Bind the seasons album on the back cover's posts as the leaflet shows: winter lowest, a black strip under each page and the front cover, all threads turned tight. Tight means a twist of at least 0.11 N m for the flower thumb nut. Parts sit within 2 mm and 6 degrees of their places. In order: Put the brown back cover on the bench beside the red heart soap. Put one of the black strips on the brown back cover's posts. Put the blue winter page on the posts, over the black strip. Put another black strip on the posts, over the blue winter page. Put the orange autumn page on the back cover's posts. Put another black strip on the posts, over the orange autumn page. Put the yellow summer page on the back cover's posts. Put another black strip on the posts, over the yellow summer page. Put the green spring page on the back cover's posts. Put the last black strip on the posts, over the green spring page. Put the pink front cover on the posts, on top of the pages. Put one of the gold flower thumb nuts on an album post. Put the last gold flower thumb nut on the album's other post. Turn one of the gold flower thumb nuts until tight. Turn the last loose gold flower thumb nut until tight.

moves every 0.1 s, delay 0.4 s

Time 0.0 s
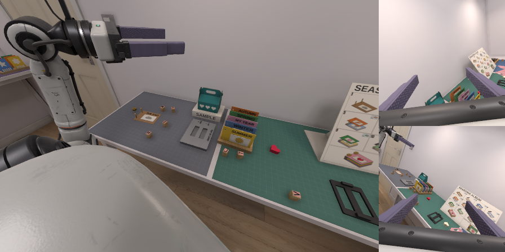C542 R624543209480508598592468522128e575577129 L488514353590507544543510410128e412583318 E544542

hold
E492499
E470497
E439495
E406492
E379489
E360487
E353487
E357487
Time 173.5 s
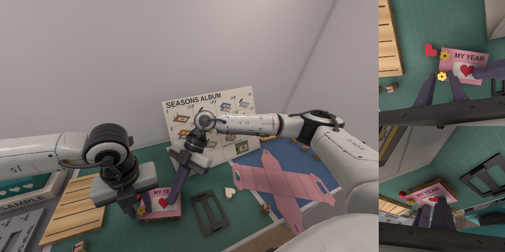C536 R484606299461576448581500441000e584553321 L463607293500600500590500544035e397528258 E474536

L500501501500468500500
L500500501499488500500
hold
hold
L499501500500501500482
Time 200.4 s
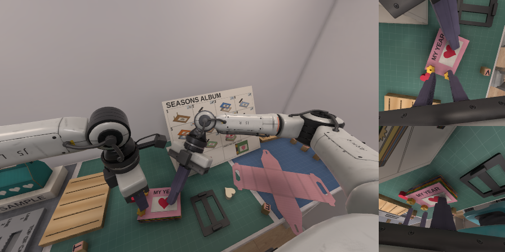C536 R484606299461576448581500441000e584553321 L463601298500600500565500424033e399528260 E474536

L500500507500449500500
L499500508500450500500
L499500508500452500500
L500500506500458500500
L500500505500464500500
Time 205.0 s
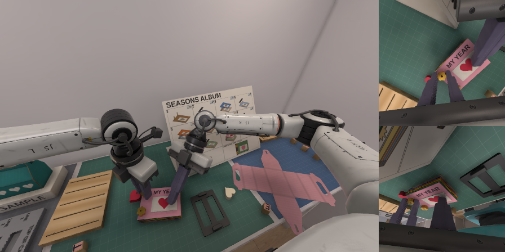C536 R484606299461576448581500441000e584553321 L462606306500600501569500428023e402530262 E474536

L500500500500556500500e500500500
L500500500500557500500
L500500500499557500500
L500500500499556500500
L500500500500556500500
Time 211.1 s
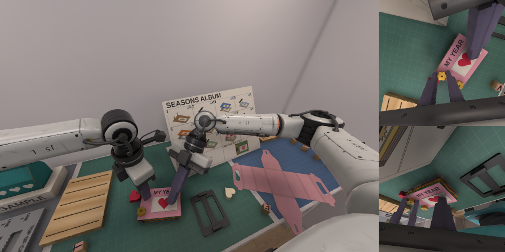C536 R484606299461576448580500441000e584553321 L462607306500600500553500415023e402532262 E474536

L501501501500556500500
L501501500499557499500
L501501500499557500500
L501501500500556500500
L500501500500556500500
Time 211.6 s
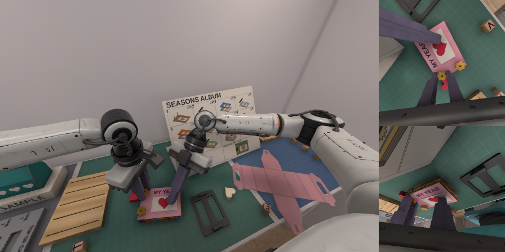C536 R484606299461576448580500441000e584553321 L462607306500600501461500408023e402532262 E474536

L500501500499557500500
L500501500499557500500e500499500
L500500500499552500511
L500500500500532500500
L500500500500508500500
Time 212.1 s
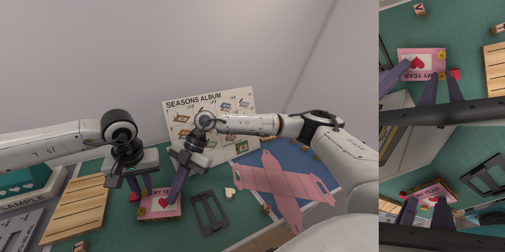C536 R484606299461576448581500441000e584553321 L462607306500600500401500489023e401534262 E474536

L500500500500478500500
L500501501500455500500
L499501501500446500500
L499501501500444500500
L500500501500443499500
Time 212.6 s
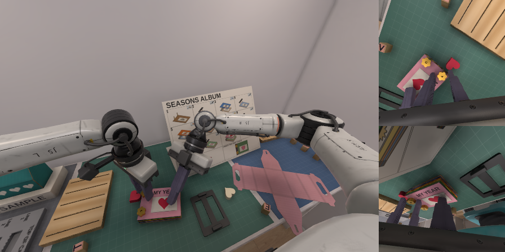C536 R484606299461576448581500441000e584553321 L462607306500600500417500556034e401535262 E474536

L500500501500444499500
L500500500500444500500e501494500
L500501500500444500500
L500501501500444500500
L499501501500443500500
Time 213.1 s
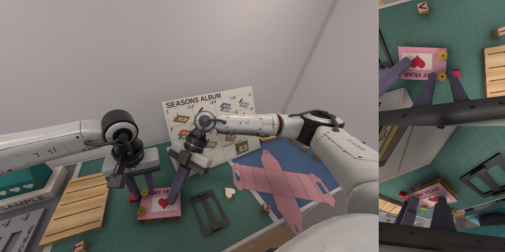C536 R484606299461576448581500441000e584553321 L462607306500600500407500464034e401534262 E474536

L500500501500443500500
L500500500500444500500
L500501500500444500500
L500501501500444500500e500493499
L499500501500444500500
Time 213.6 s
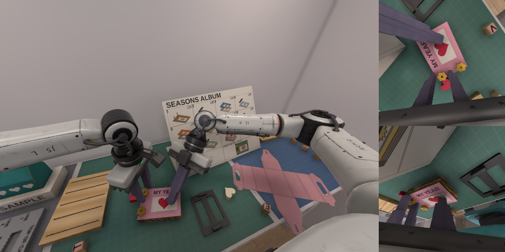C536 R484606299461576448581500441000e584553321 L462607306500600501486500401034e402532262 E474536

L499500501500444500500
L500501500500444500500
L500501500500444500500
L500500501500444500500
L500500501500443500500
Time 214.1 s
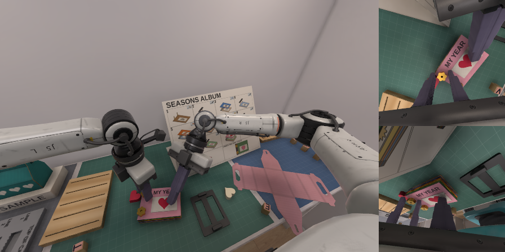C536 R484606299461576448581500441000e584553321 L462607306500600500580500440034e402530262 E474536

L499500501500443500500
L499501500500444500500
L500501500500444500500e503491500
L500500501500444500500
L500500501500444501500
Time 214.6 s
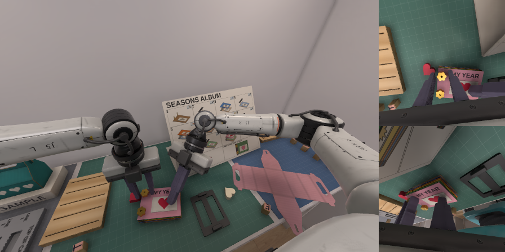C536 R484606299461576448581500441000e584553321 L462607306500600500591500540034e403528262 E474536

L500500500500448500500
L500501500500467500500
L499501501
hold
hold
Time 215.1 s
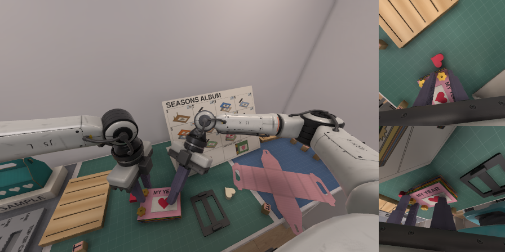C536 R484606299461576448581500441000e584553321 L462607306500600500510500600034e404524262 E474536

L500501500500500500483
L500501500500504500500
L499501501499523500500
L499500501499544500500
L500500501500554500500
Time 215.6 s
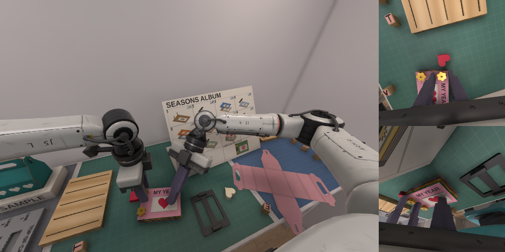C536 R484606299461576448581500441000e584553321 L462607306500600500481500598034e404523262 E474536

L500500501500556500500
L500500501500557499493
L500500501500557499504
L500500501500556500500
L500500501500556500500
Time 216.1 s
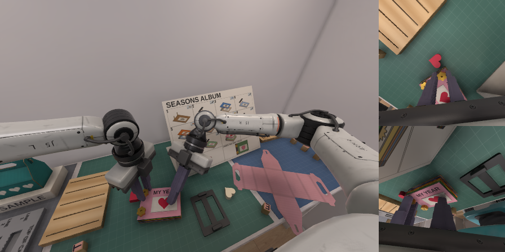C536 R484606299461576448581500441000e584553321 L462607306499600500544500590023e404525262 E474536

L500500501500556500500e499503500
L500500501500556500500
L500500501500557500500
L500500501500557500500
L500500501500556500500
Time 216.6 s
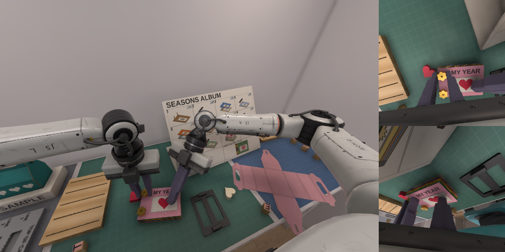C536 R484606299461576448581500441000e584553321 L462607306499600500600501505023e402529262 E474536

L500500501499556500500
L500500501499556500500e500501500
L501500501500556499500
L501500501500557499500
L501500501500557500500
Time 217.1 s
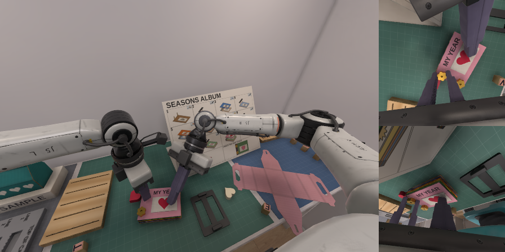C536 R484606299461576448581500441000e584553321 L462607306500600501553501415023e402531262 E474536

L501500501500556500500
L500500501499556500500
L500500500499556500500
L500500500500556500500
L500500500500557500500e500500500
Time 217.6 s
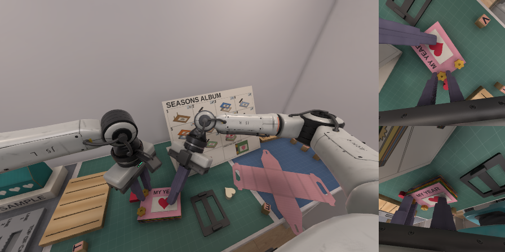C536 R484606299461576448581500441000e584553321 L462607306500600501451500413023e401533262 E474536

L500500500499557500500
L500500500499556500500
L500500500500552500511
L500500500500533500500
L500499500499508500500
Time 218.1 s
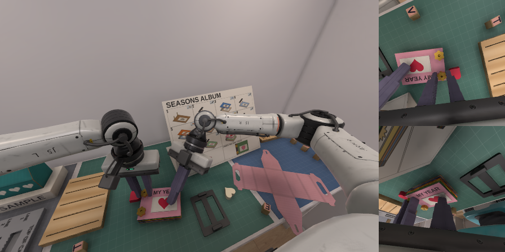C536 R484606299461576448581500441000e584553321 L462607306500600500400500500023e401534262 E474536

L500500501499478500500
L500501501500455500500
L500502500500445500500e499496499
L499501500500444500500
L499500501500444500500
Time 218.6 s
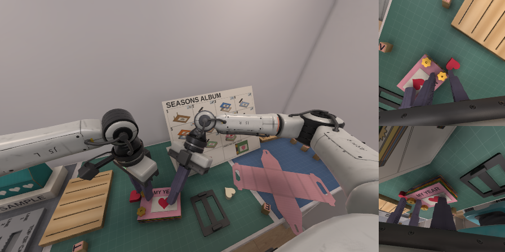C536 R484606299461576448581500441000e584553321 L462607306500600500414500552034e402535263 E474536

L500500501500444500500
L500501501500443500500
L500501501500443500500
L500500501500444500500
L499500501500444500500e501494500
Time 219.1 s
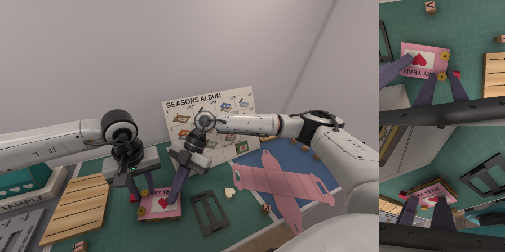C536 R484606299461576448581500441000e584553321 L462607306500600500411500454034e401534262 E474536

L499501500500444500500
L500501500500444500500
L500500501500444500500
L500500501500444500500
L500501500500444500500
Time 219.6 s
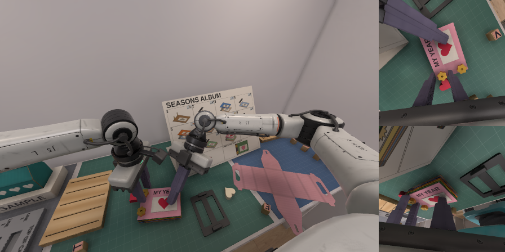C536 R484606299461576448581500441000e584553321 L462607306500600500508500400034e402532262 E474536

L500501500500444500500
L500500501500444500500e503493501
L499500501500443500500
L499500501500443500500
L499501500500444500500
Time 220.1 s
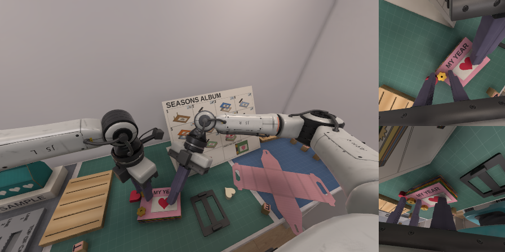C536 R484606299461576448581500441000e584553321 L462607306500600500586500448034e402531262 E474536

L500501500500444500500
L500500500500444500500
L500500501500444500500
L500501501500444500500
L500501501499444500500e503491500
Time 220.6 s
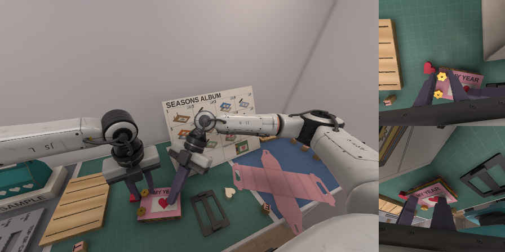C536 R484606299461576448581500441000e584553321 L462607306500600500587500550034e402528262 E474536

L500500500499447500500
L500500501500467500500
L499501500500489500500
hold
L500500501500500500500
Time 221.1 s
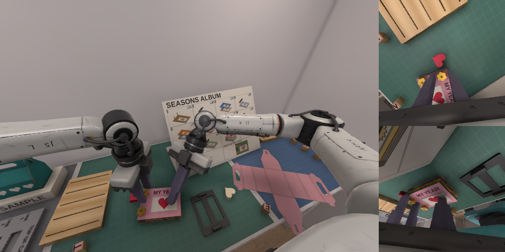C536 R484606299461576448581500441000e584553321 L462607306500600500490500600034e404524262 E474536

hold
L500501501500500500482
hold
L500501500500504500500
L500501500500524500500
L499500501500545500500
L499500501500554500500
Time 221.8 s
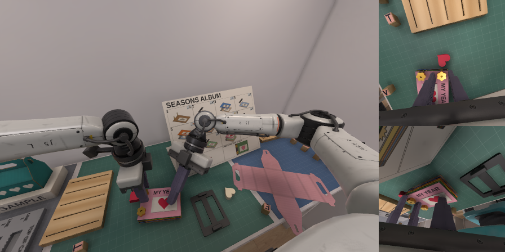C536 R484606299461576448581500441000e584553321 L462607306500600500480500598034e404523262 E474536

L499500501500556500500
L499500501500556500500
L499500501500556500504
L499500501500556500500
L500500501500556500500
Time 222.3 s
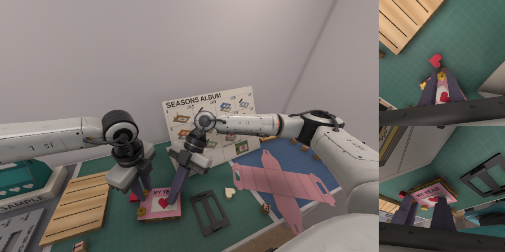C536 R484606299461576448581500441000e584553321 L462607306500600500545500589023e403526262 E474536

L500500502500556500500
L500500502500557500500
L500500502500557500500e500501500
L500500501500556500500
L500500501500556500500
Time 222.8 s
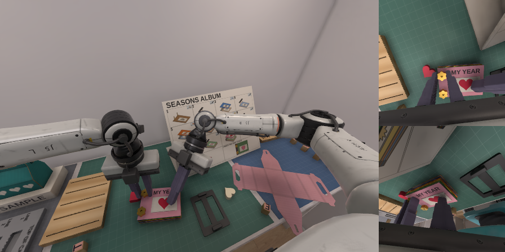C536 R484606299461576448581500441000e584553321 L462607306500600500600500505024e402529262 E474536

L501500501500556500500
L501500501500556500500
L501500501500557499500
L501500501500557499500
L501500501500556500500
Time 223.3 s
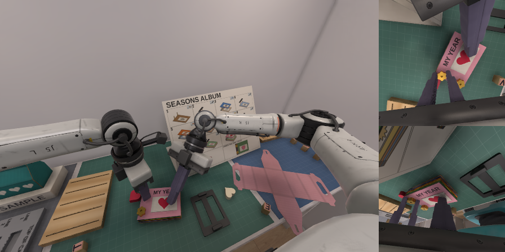C536 R484606299461576448580500441000e584553321 L462607306500600500544500410024e402531262 E474536

L501500500500556500500e500500500
L501500500500556500500
L501500500499556500500
L501500500499557500500
L501500500499557500500
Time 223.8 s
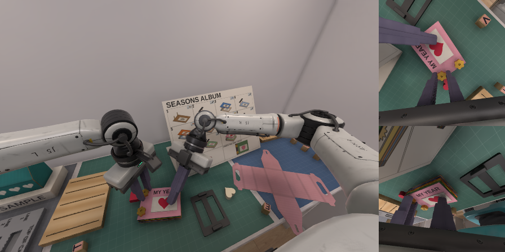C536 R484606299461576448580500441000e584553321 L462607306500600501452500412024e401533262 E474536

L500500500499556500500
L500500500499556500500
L500500500500553500511
L500500500500533500500
L500499500499508500500
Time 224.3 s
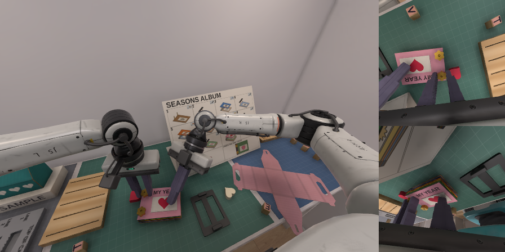C536 R484606299461576448581500441000e584553321 L462607306500600500400500510024e402535262 E474536

L500500500500478500500e499495499
L500501501500455500500
L499502500500446500500
L500501500500444500500
L500500501500444500500
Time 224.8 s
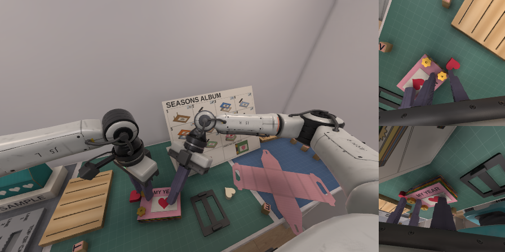C536 R484606299461576448580500441000e584553321 L462607306500600500414500552035e402536263 E474536

L500500501500444500500
L499501501500444500500
L500501500500444499500e498495498
L500501501500444500500
L499500501500444500500
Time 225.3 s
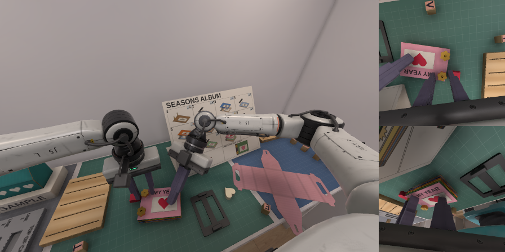C536 R484606299461576448580500441000e584553321 L462607306500600500411500454035e402534263 E474536

L500500501500444500500
L500500500500444500500
L500501500500445500500
L499501500500445500500
L499500501500444500500
